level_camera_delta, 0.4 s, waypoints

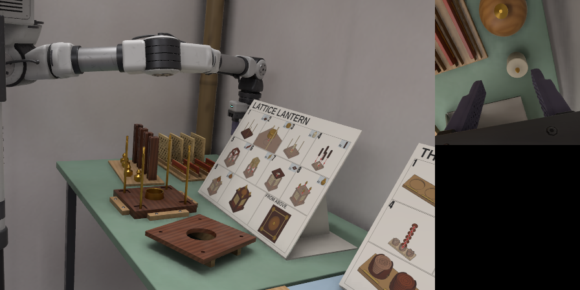R 109 299 1437, -2 100 0, 91 2 40, 58. Base. Camera 420, 2 22 98, 100 -9 0

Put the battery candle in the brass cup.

R518552492500510499500 B500500500
